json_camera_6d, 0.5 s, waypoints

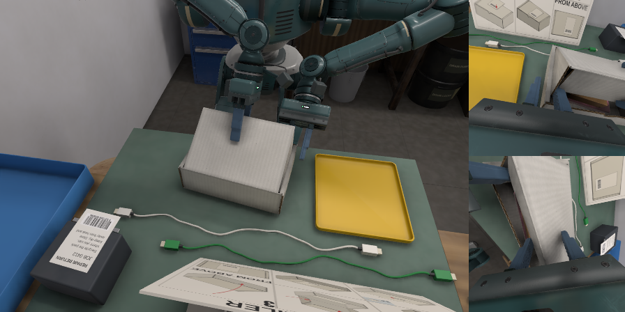R 12 -54 682, -15 93 33, -28 28 -92, 57. L 140 -6 689, -26 96 -14, -95 -22 22, 24. Base. Camera 585, -1 -67 -74
{"right": {"position": [0.012, -0.054, 0.682], "rotation": [0.950, 0.225, -0.218, -0.277, 0.279, -0.920], "gripper": 0.057}, "left": {"position": [0.140, -0.006, 0.689], "rotation": [-0.182, -0.187, -0.965, -0.950, -0.221, 0.222], "gripper": 0.024}, "base": [0.000, 0.000, 0.000]}

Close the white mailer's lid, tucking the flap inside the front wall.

{"right": {"position": [0.011, -0.053, 0.682], "rotation": [0.947, 0.230, -0.224, -0.284, 0.276, -0.918], "gripper": 0.053}, "left": {"position": [0.137, -0.007, 0.691], "rotation": [-0.184, -0.188, -0.965, -0.949, -0.222, 0.224], "gripper": 0.010}, "base": [0.000, 0.000, 0.000]}
